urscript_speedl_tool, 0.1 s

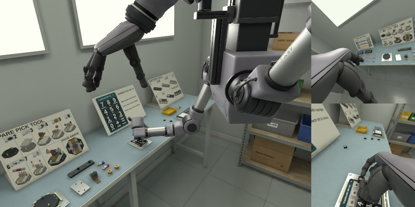R -128 720 1134, -35 90 27, 71 6 70, 3, tips 15 32 109, 22 57 110, 5 45 63, -12 43 56, -28 40 51. L -90 127 428, 0 100 0, 100 0 -4, 96, tips 15 12 123, 26 -105 124, 5 -106 125, -16 -106 122, -40 -102 103. Base. Camera 759, -1 39 92, 100 3 0

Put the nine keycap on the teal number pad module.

speedl(in_tool([-0.014, -0.007, 0.017, -0.10, 0.01, 0.13]), a=5) # right
rq_move(255) # right
set_thumb([0.000, 0.000, 0.000]) # right
set_index([0.000, 0.000, 0.000]) # right
set_middle([0.000, 0.000, 0.000]) # right
set_ring([0.000, 0.000, 0.000]) # right
set_little([0.000, 0.000, 0.000]) # right
speedl(in_tool([0.000, 0.000, 0.000, 0.00, 0.00, 0.00]), a=5) # left
rq_move(0) # left
set_thumb([0.000, 0.000, 0.000]) # left
set_index([0.000, 0.000, 0.000]) # left
set_middle([0.000, 0.000, 0.000]) # left
set_ring([0.000, 0.000, 0.000]) # left
set_little([0.000, 0.000, 0.000]) # left
set_base([0.000, 0.000, 0.00])
